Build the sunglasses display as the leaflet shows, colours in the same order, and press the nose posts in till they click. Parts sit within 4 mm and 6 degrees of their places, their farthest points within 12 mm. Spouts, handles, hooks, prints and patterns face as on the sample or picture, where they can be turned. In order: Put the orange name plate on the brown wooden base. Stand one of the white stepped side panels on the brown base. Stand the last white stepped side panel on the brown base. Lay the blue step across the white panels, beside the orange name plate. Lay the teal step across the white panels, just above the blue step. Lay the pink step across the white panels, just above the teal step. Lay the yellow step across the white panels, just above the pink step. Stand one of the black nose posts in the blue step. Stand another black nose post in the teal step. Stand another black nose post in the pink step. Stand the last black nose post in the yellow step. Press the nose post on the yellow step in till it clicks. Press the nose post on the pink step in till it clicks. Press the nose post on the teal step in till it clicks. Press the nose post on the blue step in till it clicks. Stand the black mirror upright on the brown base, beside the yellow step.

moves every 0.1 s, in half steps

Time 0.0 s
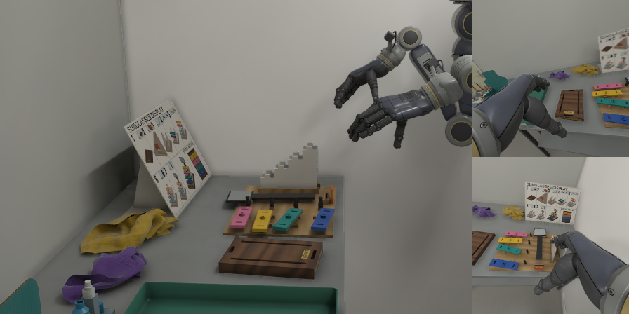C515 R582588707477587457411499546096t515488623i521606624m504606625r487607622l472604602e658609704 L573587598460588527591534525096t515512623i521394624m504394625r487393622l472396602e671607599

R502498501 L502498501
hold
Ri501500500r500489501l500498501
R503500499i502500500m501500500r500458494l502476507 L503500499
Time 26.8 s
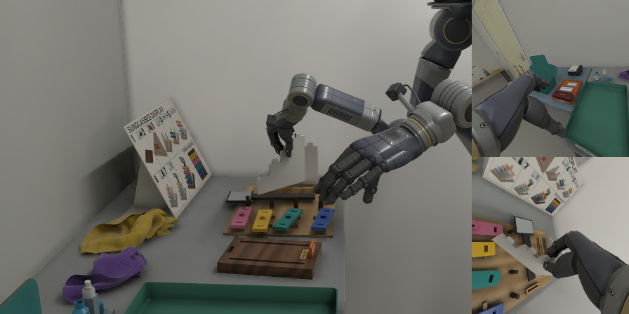C515 R529617687522594527433494574002t515537624i523554625m507554625r490543556l478542551e605604659 L541587503453587510574534558096t515512623i521394624m504394625r487393622l472396602e628607546

R489498441500462500500
R490498444500462500500
R490496444498464499500
R491496442498464499500
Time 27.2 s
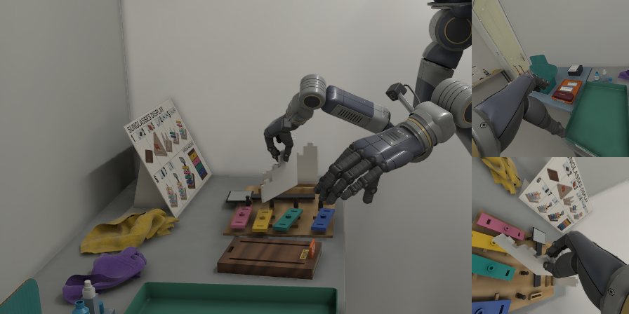C515 R526616674514594532415495552002t515537624i523554625m507554625r490543556l478542551e609605658 L541587503453587510574534558096t515512623i521394624m504394625r487393622l472396602e628607546

R491496442500462500500
R490498444500462500500
R490498444499462502500
R490498444497462501500
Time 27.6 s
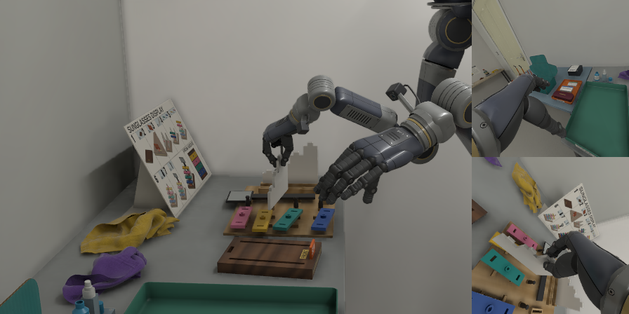C515 R523616662504594535403495525002t515537624i523554625m507554625r490543556l478542551e612606657 L541587503453587510574534558096t515512623i521394624m504394625r487393622l472396602e628607546

R490496444498462499500
R490496444500462500500
R490496444500462500500
R490498444500462500500e494498506
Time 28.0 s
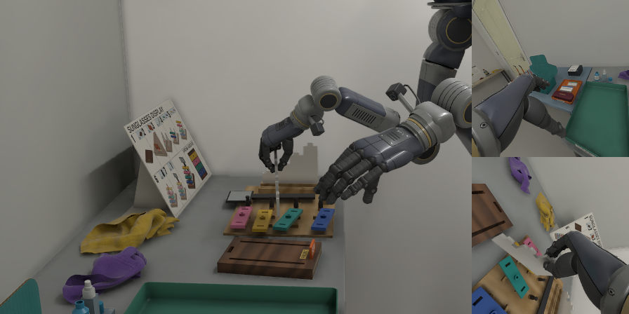C515 R520616649495594535400496496002t515537624i523554625m507554625r490543556l478542551e612606657 L541587503453587510574534558096t515512623i521394624m504394625r487393622l472396602e628607546

R490496444500462500500
R489498445500462500500
R489498445498462499500i499492497m498491495
R490496444498462499500
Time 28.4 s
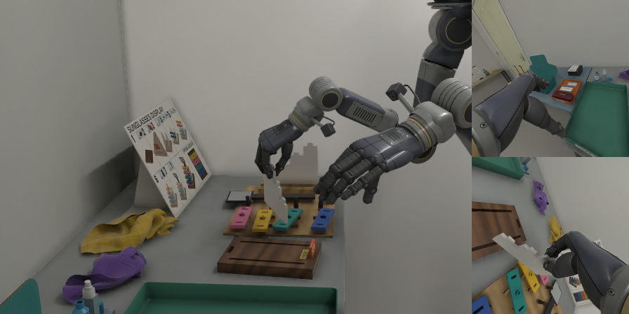C515 R517616637485594532405496468002t515537624i523554625m507554625r490543556l478542551e610606658 L541587503453587510574534558096t515512623i521394624m504394625r487393622l472396602e628607546

R489496445500462500500
R489496445500462500500
R489498445500464500500
R492496444500464500500
